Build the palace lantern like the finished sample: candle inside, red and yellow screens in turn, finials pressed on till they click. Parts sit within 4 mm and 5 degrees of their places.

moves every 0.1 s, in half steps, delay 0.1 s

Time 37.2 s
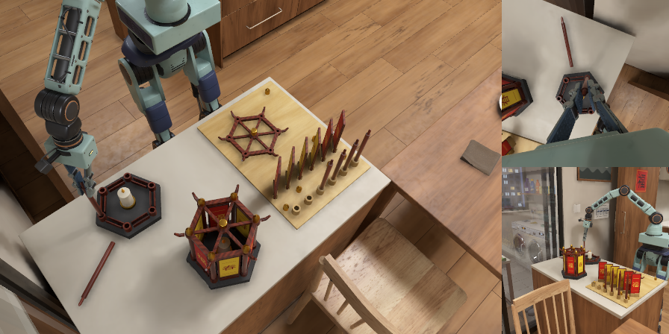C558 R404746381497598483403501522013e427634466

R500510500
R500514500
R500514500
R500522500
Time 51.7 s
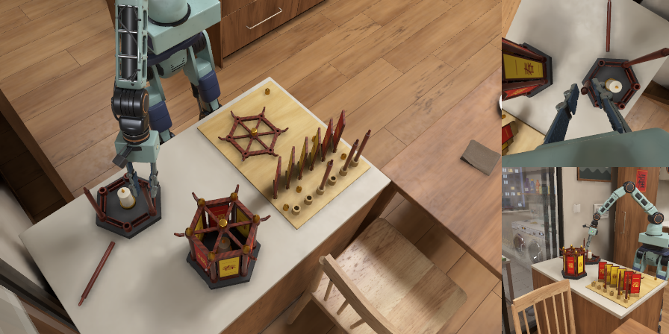C558 R440755387499596472400500505034e445628470

R500488500
R499474498
R499450498
R500432500
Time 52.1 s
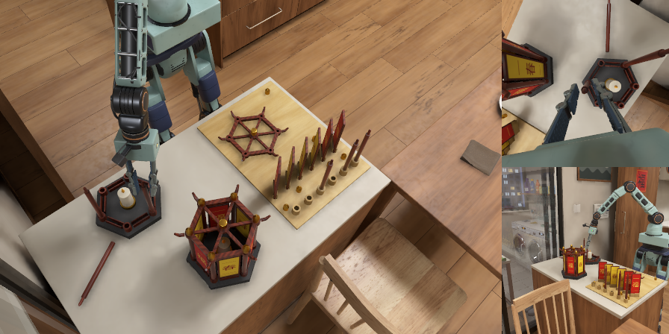C558 R440752387499596472400500505034e445626471

R500426500
R500432500
R502450499
R502470499
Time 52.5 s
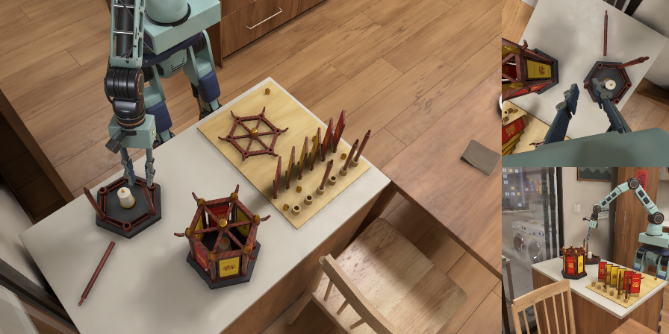C558 R440737387499596472400500505034e445620478

R500486500
R499496498
hold
hold
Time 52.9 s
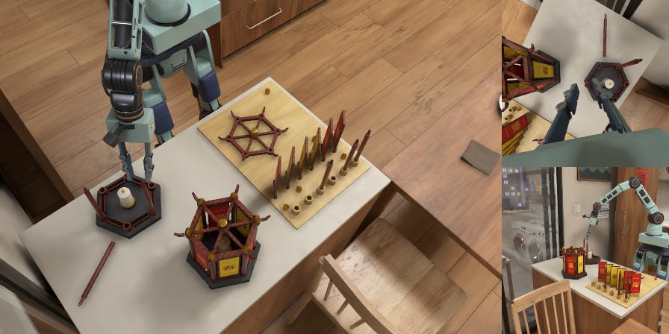C558 R440733387499596472400500505034e445619480

hold
B500496500
B499489500
B499482500
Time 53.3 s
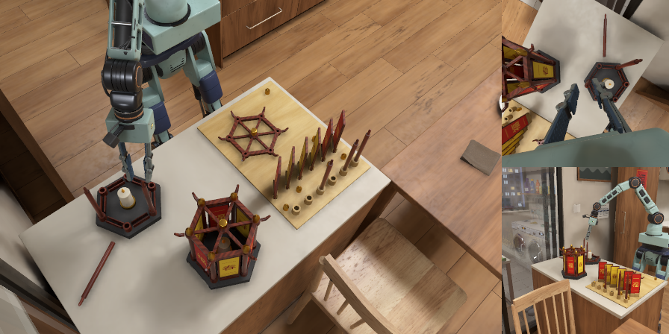C558 R440733386499596472400500505034e445619479

B499476500
B499471500
B499468500
B499467500
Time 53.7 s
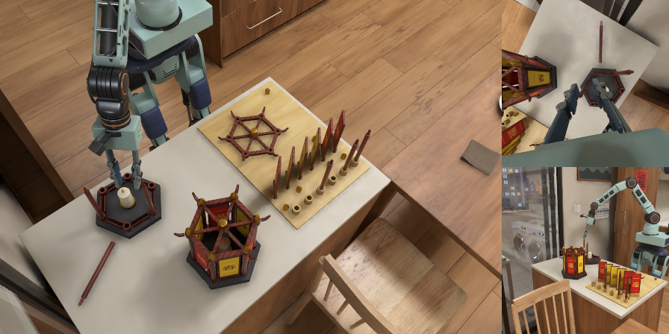C558 R432733380499596472400500505034e437619473

B498468500
B498470500
B499474500
B500480500
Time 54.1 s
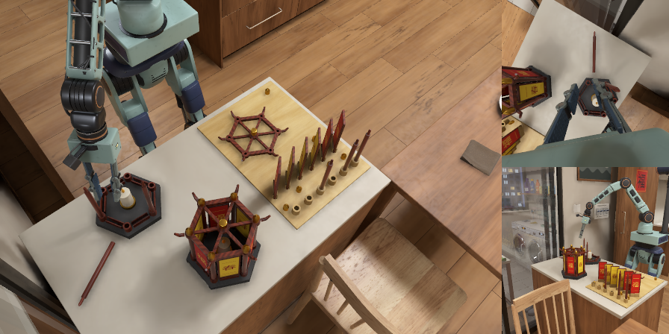C558 R421733371499596472400500505034e426619464

B500487500
B499494500
hold
hold
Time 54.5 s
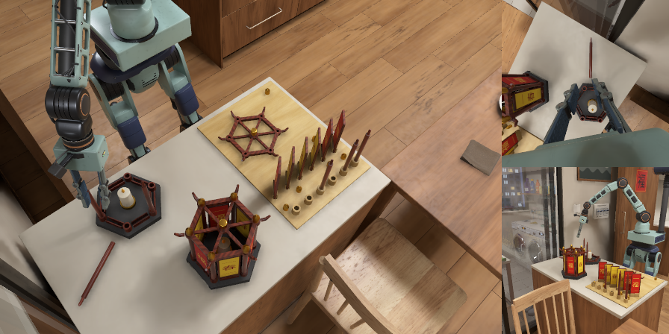C558 R416733367499596472400500505034e421619460

hold
hold
hold
hold
R495502485500502500500
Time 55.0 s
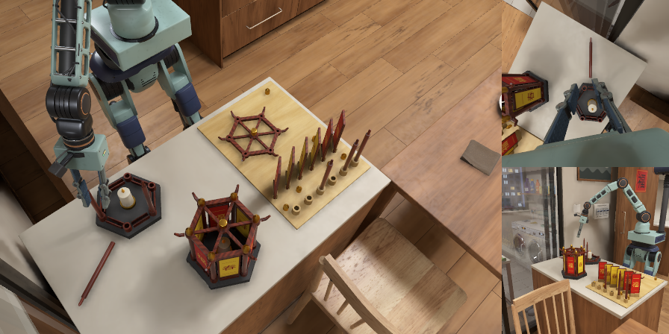C558 R417733367499596472400500505034e421619461

R488508470500504500500
R481534456502508499500
R480560448500512500500
R479582446500514500500
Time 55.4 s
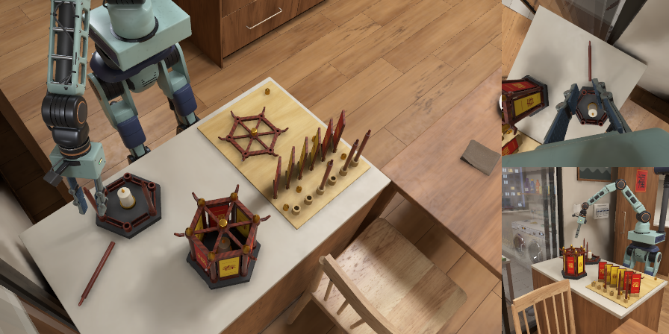C558 R414736362498596472400500508034e421623455

R480592448500516500497
R478596448500516500500
R480598448498514501500
R481598449498514501500
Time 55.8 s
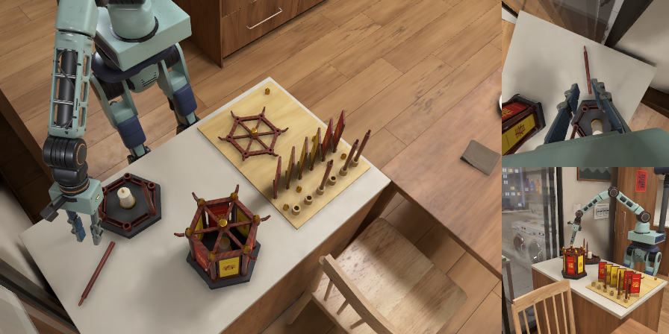C558 R410755350495597474402500519031e421640441

R482598451500514500500
R484588461500512500500
R490576474497508499500
R496554486
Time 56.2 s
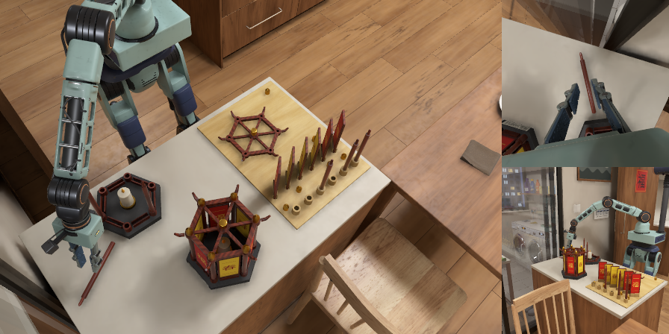C558 R406776340493597476404500529031e421661430

R498538496
R500520500498500501500
R500508500
hold
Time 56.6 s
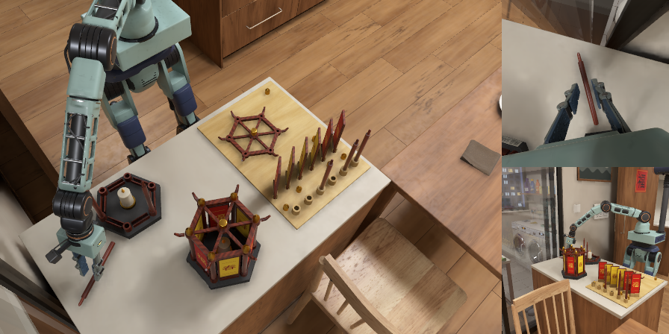C558 R405785338493597475405501531031e420668428

R500500500
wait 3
R501508502
R500518504
R499528503
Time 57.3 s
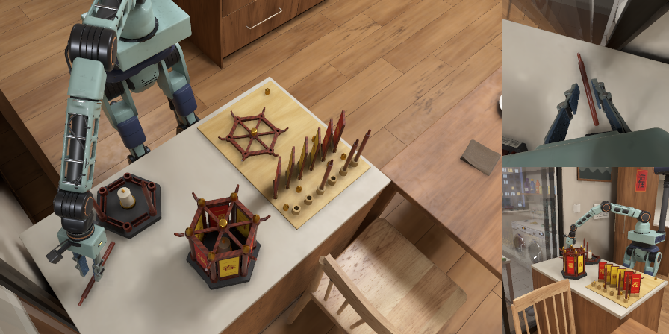C558 R405785338492596475405501531031e420669428

R498528501
R500522500
R502514499
R501508502
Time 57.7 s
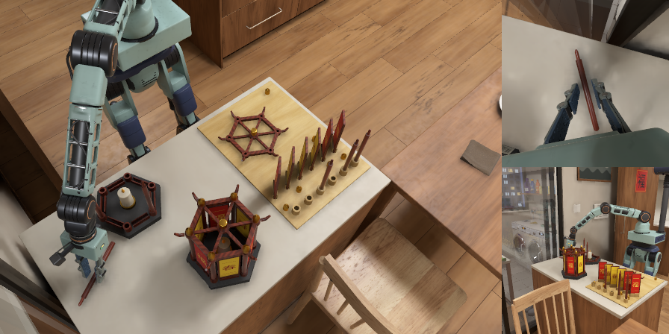C558 R405791339492596475405501531031e420672427

hold
hold
R500500500500502500477
hold
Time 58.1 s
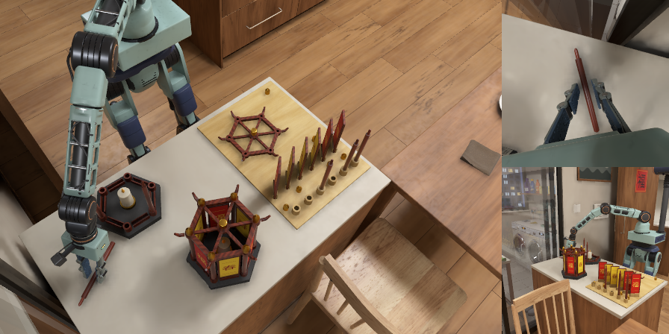C558 R405792339492596475405501531031e420673427

hold
hold
hold
hold
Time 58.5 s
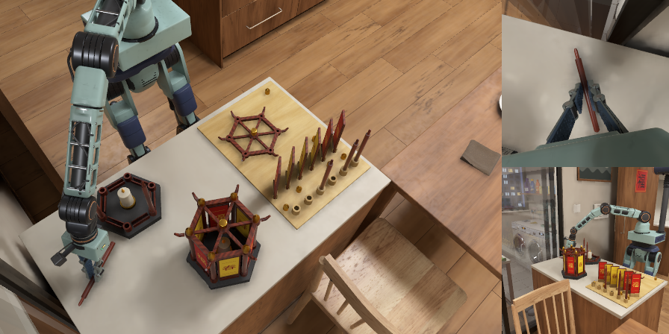C558 R405792339492596475405501532013e420673427

hold
hold
R499484498
R500468500
R501446502
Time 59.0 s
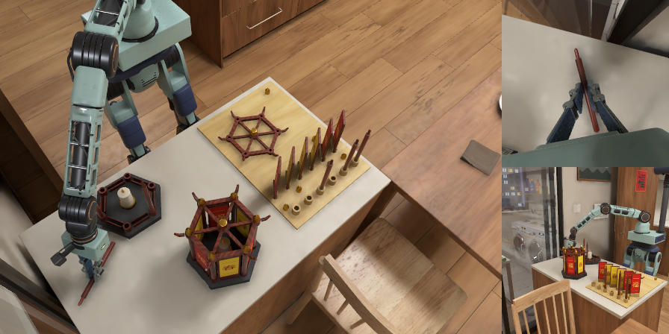C558 R405791339492596475405501532013e420672427

R503432505500502500500
R508424523500508500500
R514426544500516500500
R521426563500524500500
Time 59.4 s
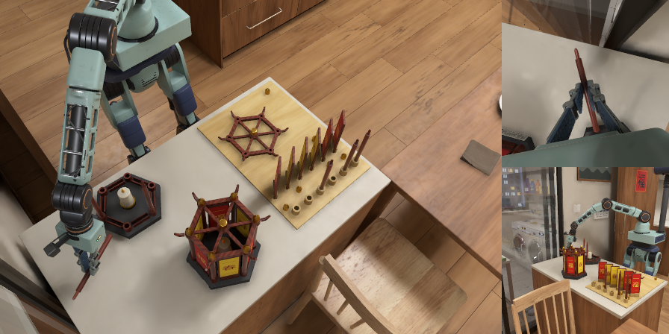C558 R406777341492596474406501534013e422660430

R525426572502528499500
R524426575503528501500
R525426577503528501500
R527426576503528501500
